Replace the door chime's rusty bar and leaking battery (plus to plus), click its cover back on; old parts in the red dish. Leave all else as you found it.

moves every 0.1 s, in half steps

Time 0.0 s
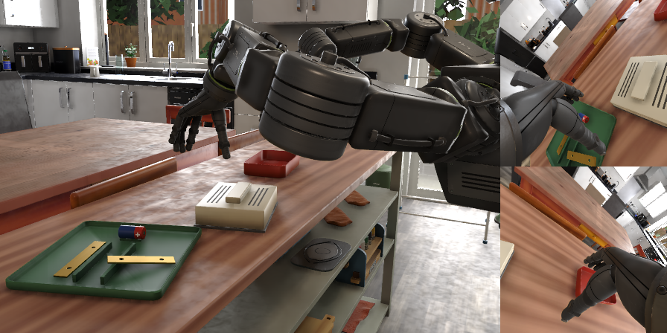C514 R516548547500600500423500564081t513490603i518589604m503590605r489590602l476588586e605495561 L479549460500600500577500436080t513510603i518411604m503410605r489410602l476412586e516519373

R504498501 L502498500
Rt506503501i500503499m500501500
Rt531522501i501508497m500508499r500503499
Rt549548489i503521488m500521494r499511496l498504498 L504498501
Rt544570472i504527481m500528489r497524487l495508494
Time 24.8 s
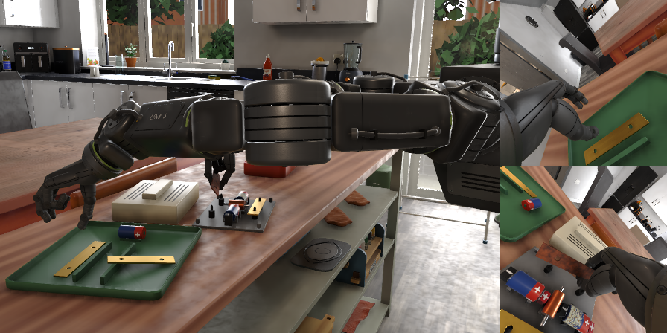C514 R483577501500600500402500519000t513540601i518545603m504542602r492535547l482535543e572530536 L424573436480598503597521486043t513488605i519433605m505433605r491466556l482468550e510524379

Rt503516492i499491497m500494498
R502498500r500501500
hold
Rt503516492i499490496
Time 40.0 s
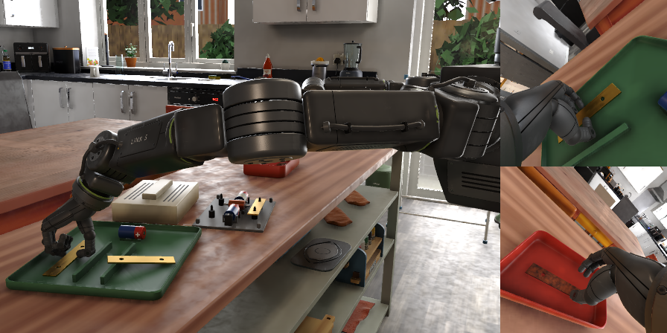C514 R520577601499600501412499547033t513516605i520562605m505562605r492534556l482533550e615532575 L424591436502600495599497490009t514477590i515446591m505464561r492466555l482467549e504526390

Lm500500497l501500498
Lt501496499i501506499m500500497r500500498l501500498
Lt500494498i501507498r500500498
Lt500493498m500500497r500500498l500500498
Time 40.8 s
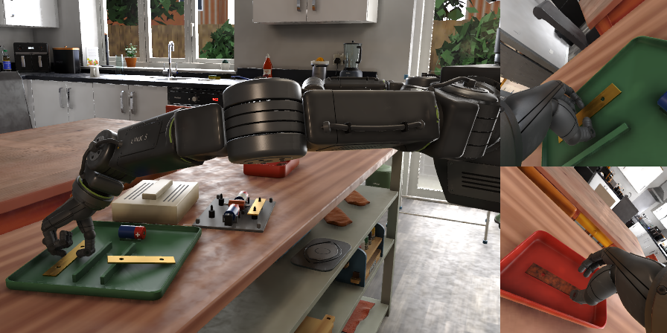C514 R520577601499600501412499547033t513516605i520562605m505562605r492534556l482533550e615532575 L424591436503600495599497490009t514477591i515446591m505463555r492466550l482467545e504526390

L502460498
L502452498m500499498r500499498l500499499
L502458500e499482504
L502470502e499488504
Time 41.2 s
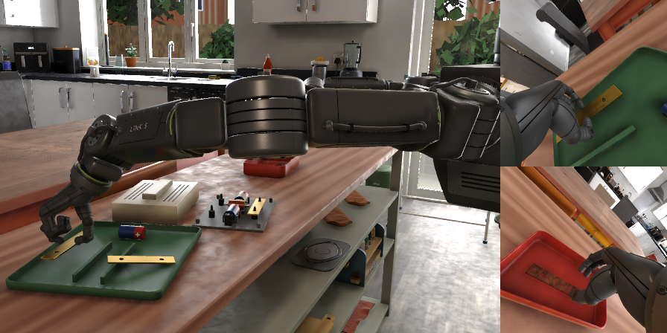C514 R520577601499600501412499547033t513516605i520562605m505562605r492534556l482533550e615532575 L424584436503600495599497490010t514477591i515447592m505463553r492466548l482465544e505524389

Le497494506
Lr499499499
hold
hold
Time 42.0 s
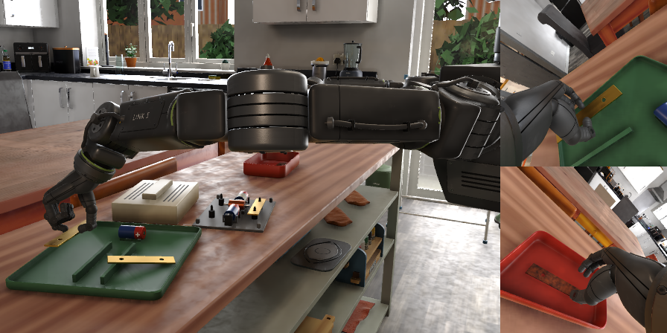C514 R519577601499600501412499547033t513516605i520562605m505562605r492534556l482533550e615532575 L426579438503600495599497490010t514477591i515447592m505462553r491465547l482465543e505522388

L562448567501502494500
L576454581501502492500e496474518
L585462590501502492500
L588468594501502492500
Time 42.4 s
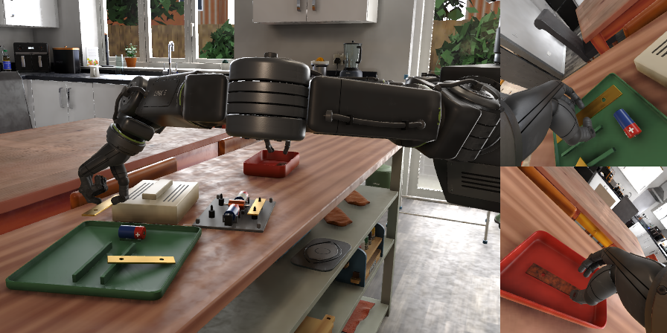C514 R520577601499600501412499547033t513516605i520562605m505562605r492534556l482533550e615532575 L438571452507600496599493489010t514477591i515447592m505462553r491465547l482465543e505519390

L590476597503502490500
L590482597503504490500
L590490597503504490500e485476554
L592494597503504490500e486472563
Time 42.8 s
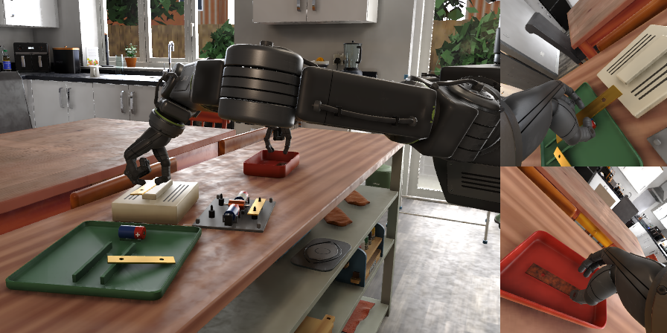C514 R520577601499600501412499547033t513516605i520562605m505562605r492534556l482533550e615532575 L454568469512599497598488487010t514477591i515447592m505462553r491465547l482465543e502515397

L592498597501502490500e489462571
L590500595501502490500e490466575
L587510592501502490500e492474578
L581522585503502492500e492488576
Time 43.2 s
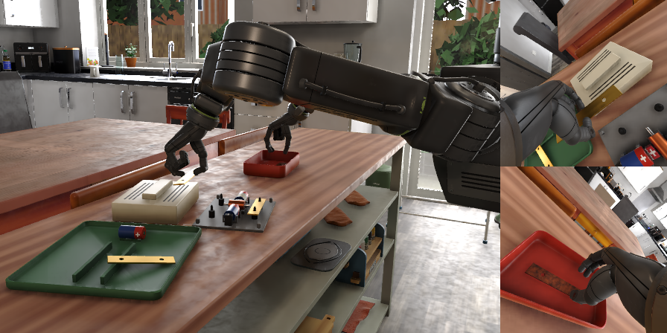C514 R520577601499600501412499547033t513516605i520562605m505562605r492534556l482533550e615532575 L470568487517598498597483485010t514477591i515447592m505462553r491465547l482465543e501509410

L565542569503502494500e491506567
L550556551503502494500e492514557
L532554532e493520537
L520540519e495518526
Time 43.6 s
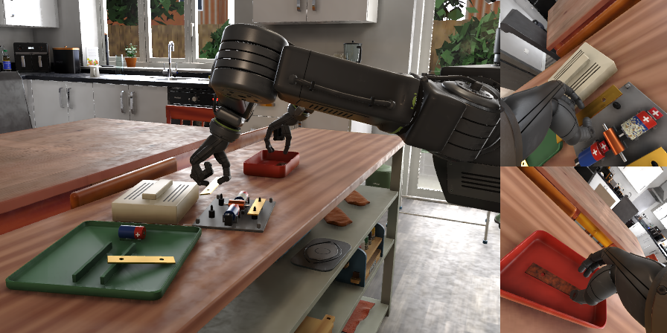C514 R520577601499600501412499547033t513516605i520562605m505562605r492534556l482533550e615532575 L480577498520598498597480484010t514477591i515447592m505462553r491465547l482465543e499511420

L511520508e498508518
Le499504508
hold
hold
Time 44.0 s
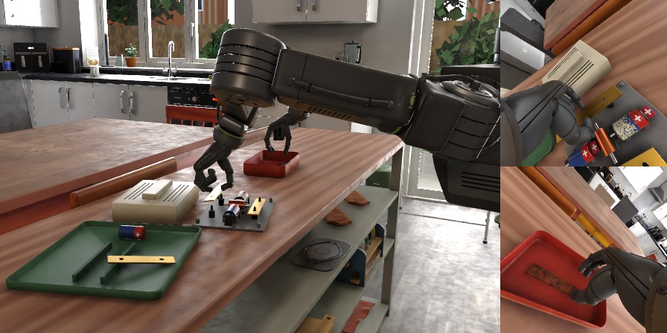C514 R520577601499600501412499547033t513516605i520562605m505562605r492534556l482533550e615532575 L481580499521598499597479484010t514477591i515447592m505462553r491465547l482465543e499512421

hold
hold
L502498500
hold
hold
L502498498
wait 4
L500498498
hold
hold
hold
L500506498
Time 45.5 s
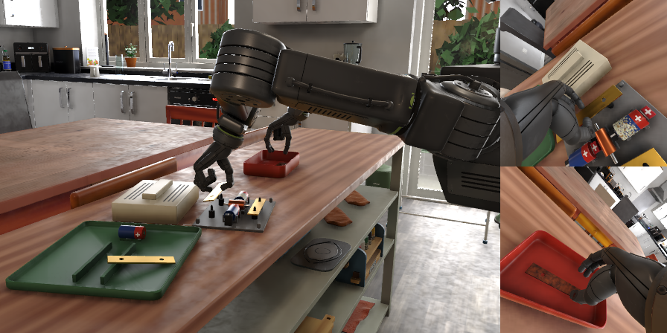C514 R520577601499600501412499547033t513516605i520562605m505562605r492534556l482533550e615532575 L481580499521598499597479484010t514477591i515447592m505462553r491465547l482465543e499512421

L501514496
L501522496
L500524498
L500520498
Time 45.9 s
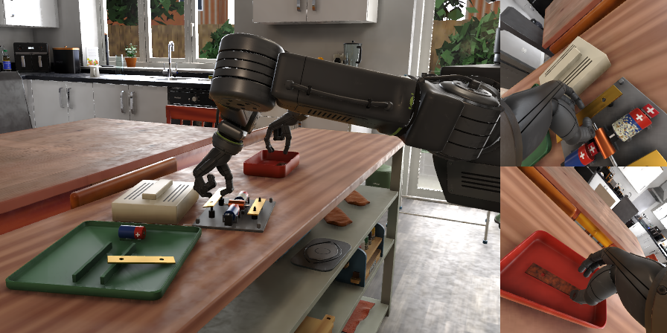C514 R520577601499600501412499547033t513516605i520562605m505562605r492534556l482533550e615532575 L481584498521598499597479484010t514477591i515447592m505462553r491465547l482465543e498513422

L502514500
hold
L502502498
hold
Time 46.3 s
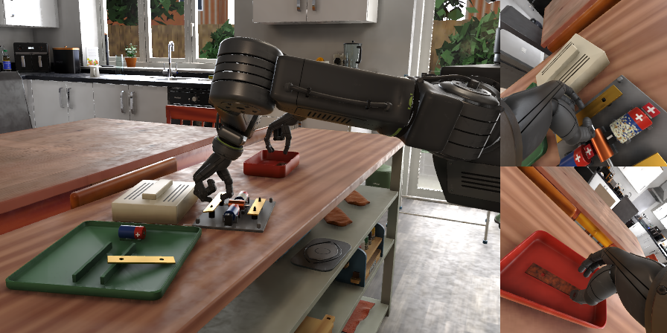C514 R520577601499600501412499547033t513516605i520562605m505562605r492534556l482533550e615532575 L481586498521598499597479484010t514477591i515447592m505462553r491465547l482465543e498514422

hold
Lt501496498i501504498
Lt499500500i500501500
Lt500501500i500499500
Lt500502500i500498500
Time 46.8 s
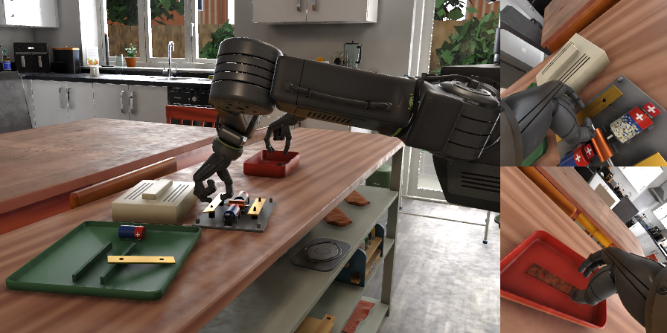C514 R520577601499600501412499547033t513516605i520562605m505562605r492534556l482533550e615532575 L481586498521598499597479484010t514477591i515447592m505462553r491465547l482465543e498515422

Lt500503500i500495500m500500501r500500501l500500501
Lt500502500i499496500m500501505r500502503l500501503
Lm500502506r500501505
Lm500501506r500501503l501502503
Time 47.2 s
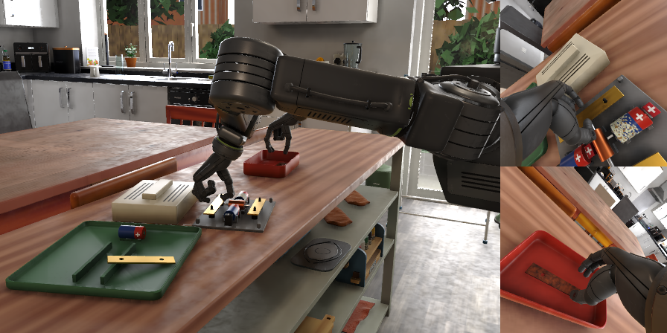C514 R520577601499600501412499547033t513516605i520562605m505562605r492534556l482533550e615532575 L481586498521598499597479484014t514480591i514442592m505464557r491466550l481466546e498514422

Lm500500505r500500502l501501503
Lm500499504r500500502
hold
Lr500500502l500500502
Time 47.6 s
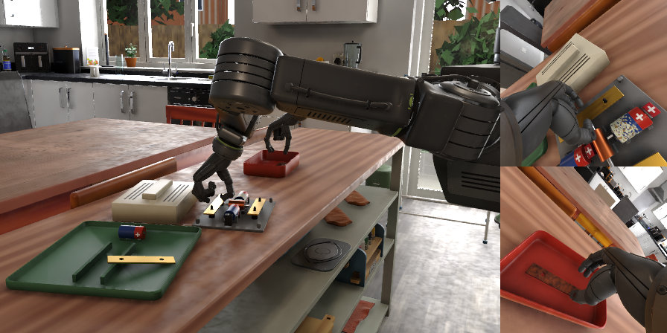C514 R520577601499600501412499547033t513516605i520562605m505562605r492534556l482533550e615532575 L481586498521598499597479484014t514480591i514442592m505463562r491466553l482467549e498514422

Lr500500502
hold
L502494500r500500502
L502488500
L500476498
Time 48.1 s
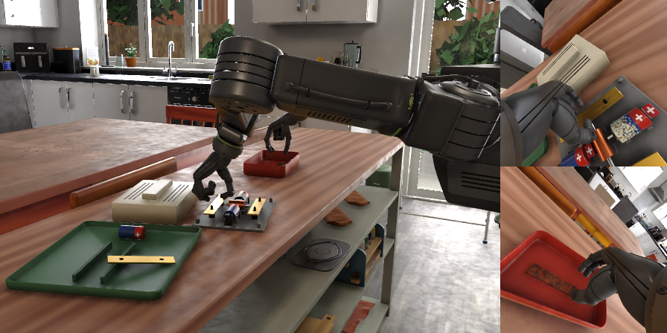C514 R520577601499600501412499547033t513516605i520562605m505562605r492534556l482533550e615532575 L481584499521598499597479484014t514480591i514442592m505463562r491466556l482467550e498514422

L500462498
L502458498
L502464498
L502476498
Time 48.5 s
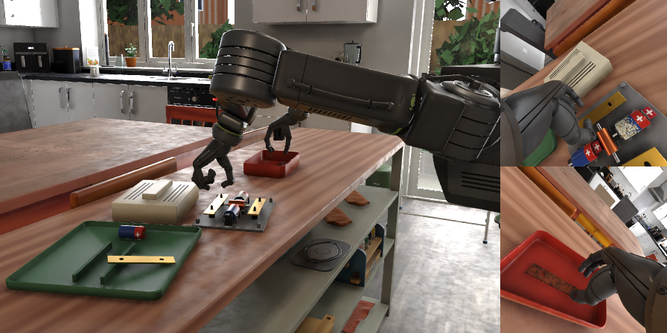C514 R520577601499600501412499547033t513516605i520562605m505562605r492534556l482533550e615532575 L481578498521598499597480484014t514480591i514442592m505463562r491466556l482467550e499512421

hold
hold
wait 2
Lt501501503i500497505m500500504
Lt501510510i501487512m499497519
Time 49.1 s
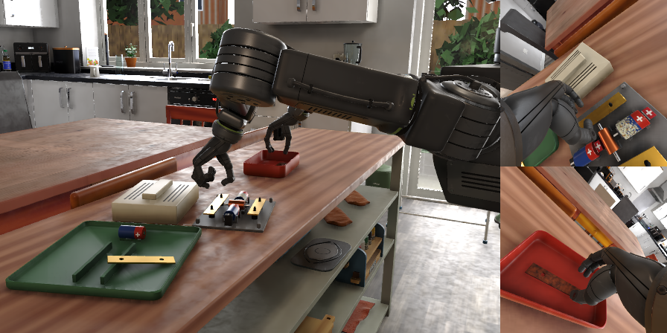C514 R520577601499600501412499547033t513516605i520562605m505562605r492534556l482533550e615532575 L481577498521598499597479484016t514480592i514440595m505463564r491466556l482467550e499511420

Lt500522514i502477513m499478537
Lt499527509i504474507m500456538
Lt499521503i505485502m501452524
Lt499511499i504492499m501468507
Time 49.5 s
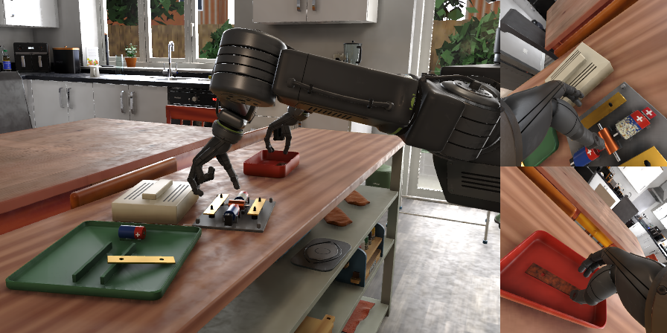C514 R520577601499600501412499547033t513516605i520562605m505562605r492534556l482533550e615532575 L481577498521598499597479484078t514507604i518413605m505421606r491466556l482467550e499511420

Lt499505499m501483500
hold
hold
R499496490t500498500i500501500m500502500 L505498495500512500500t500497501i500503501m500503500e501496494
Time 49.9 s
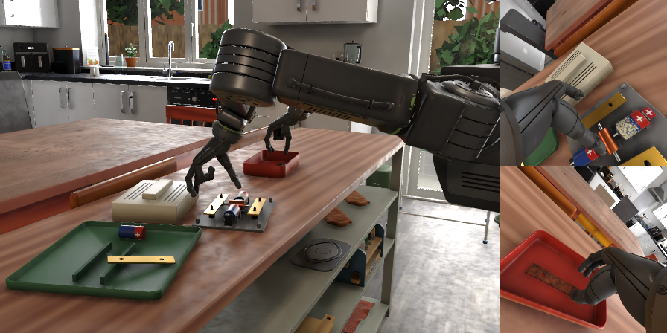C514 R520577601499600501412499547033t513516605i520562605m505562605r492534556l482533550e615532575 L481577498521598499596479484080t513510603i520411604m506410605r491466556l482467550e499511420

R497492477500498500500 L507496491502522502500t500496501i500505501m500505500
R490486456500496500500 L508494485503534504500t500496501
R484482435500494500500 L510494483503540504500t500494501i500504500m500505500
R477482412500492500500e485488494 L511494481503544504500t500495500i500504500m500505500
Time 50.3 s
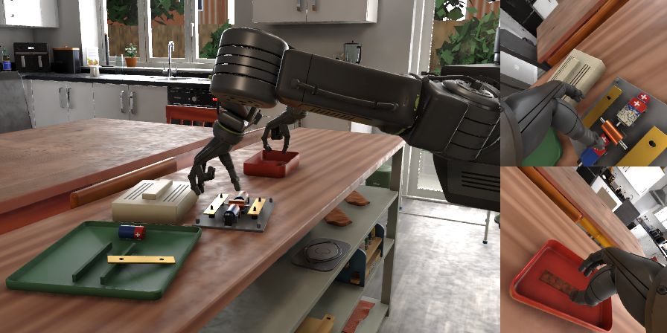C514 R517575593499600501411499545036t513515605i520563605m505564605r492534556l482533550e614531575 L482577496518598496591482463075t513504605i519417606m505417605r491466556l482467550e499511415

R473484396498490500500e477484493 L511494481503544504500t499495500i500504500m500505500
R471490385498488500500 L511494479505544507500t499497500i501504500m500505500
R469494383500488500500 L513494480505544507500t500496500i501504500m500505500
R471496383500488500500 L513494481505544507500t500496500i500504500m500505500
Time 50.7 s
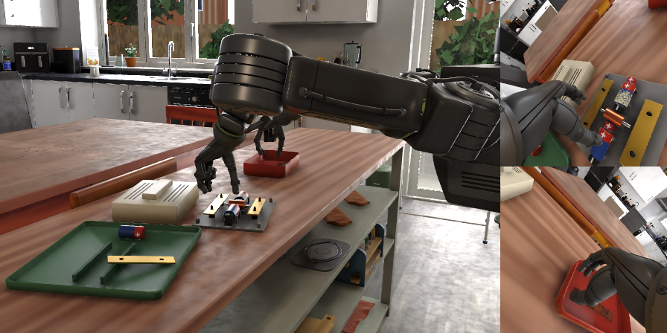C514 R512573572499600501408499539036t513515605i520563605m505564605r492534556l482533550e610529573 L484576492512599494578487439064t513499605i520423606m505423605r491466556l482467550e500513407

R471498383500488500500 L513494481503544504500i500504500m500505500e507506461
R471498383498488500500 L513494481503544504500t500496500i500504500m500505500e509504465
R469498383498488500500 L513492481503544504500t500496500i500504500m500505500
R471498383498488500500e446496467 L513494481503542504500i500504500m500505500e507506479
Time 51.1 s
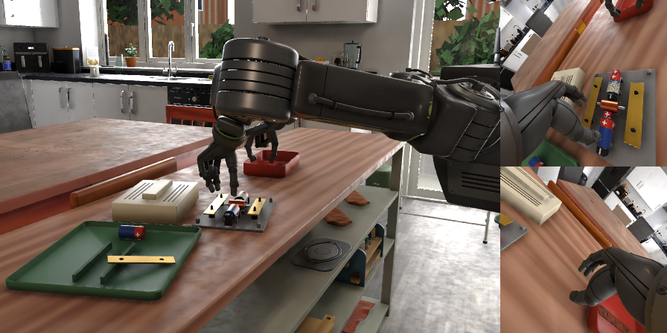C514 R506573551500600500405500532036t513515605i520563605m505564605r492534556l482533550e602529569 L485575489507600494558490419054t513495605i520428606m505429605r491466556l482467550e502515400

R471498383500488500500e443494460 L511494481505542505500t500496500i500504500m500505500e508514467
R471498383500490500500e441496458 L511496481505544505500t500496500i500504500m500505500e508518469
R471498385500490500500e440500454 L513496480505544505500i500505500m500505500e510516467
R469500385498488500500e440502448 L513496480506544503500t500496500i500505500m500505500e508506483
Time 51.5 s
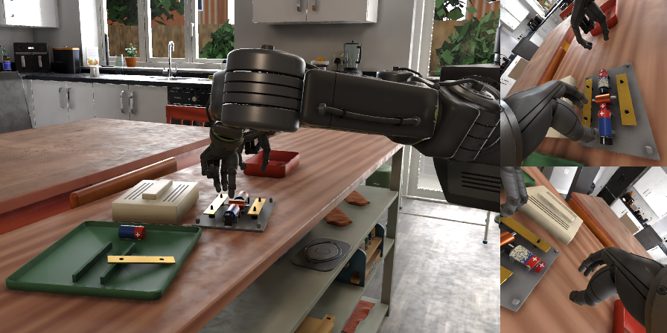C514 R500573530500600500403500526036t513515605i520563605m505564605r492534556l482533550e591528561 L487574486503600495534495406044t513491605i520433606m505435605r491466556l482467550e503517393

R470506389498488500500e443504446 L513496481506544503500t500496500i500505500m500505500e510512473
R475512400500490502500e452508449 L512498485510544503500t500496500i500505500m500505500
R481514415500492502500e458510454 L513500492514542504500t500496500i500506500m500505500
R486512438500494502500 L515502506522534503500t500495500i500506500m500505500
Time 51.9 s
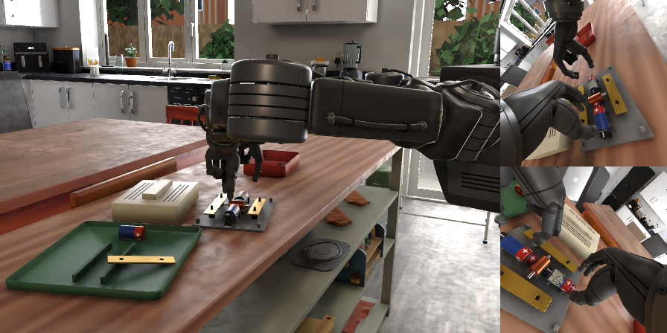C514 R495575512500600500402500519036t513515605i520563605m505564605r492534556l482533550e582529552 L489574484501600502508502400034t513486605i520439606m505441605r491466556l482467550e505520388

R493508461500496500500 L515504520530526502500i500506500m500505500
R498504482 L515504536538514501500t500495500i500506500m500505500
L514506544540506501500t500495500i500506500m500505500
R502500498 L513504542536500501500t500494500i500506500m500505500
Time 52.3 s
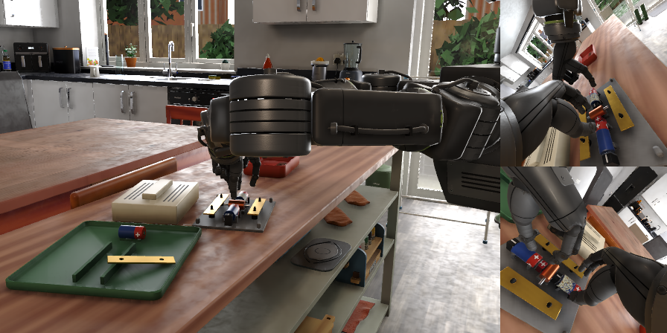C514 R494576508500600500402500518036t513515605i520563605m505564605r492534556l482533550e579529549 L491575491500597524499524403021t513481605i520446606m505447605r491466556l482467550e506524387

L512504532528500500500t500494500i500506500m500505500
L508502519518500500500t500494500i500505500m500505500
Lt500494500
Lt500494500
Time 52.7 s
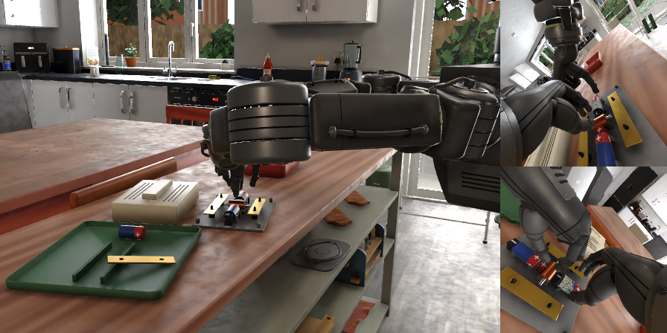C514 R494576508500600500402500518036t513515605i520563605m505564605r492534556l482533550e579530549 L492576494500594534499534406009t513474605i520452606m505452605r491466556l482467550e505526387

hold
Lt500494498i499503499m500503499r500500499
Lt500497500i500500499m500500499r501500500
Lt500499500m500499500r501500500
Lm500499500r500500501
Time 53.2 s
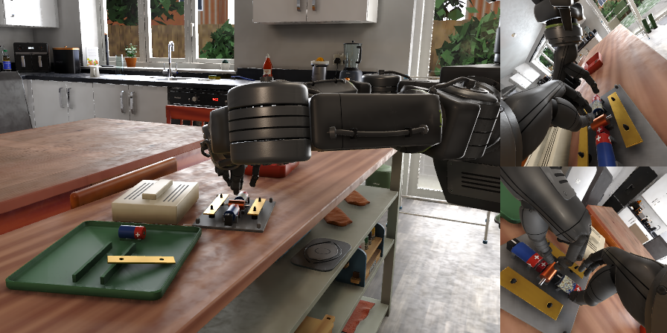C514 R494576508500600500402500518036t513515605i520563605m505564605r492534556l482533550e579530549 L492576494500594534499534406003t513469604i520453605m505453605r492466555l482467550e505526387

Li500499501r499500500
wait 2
L506498501
L506498503
L506498503
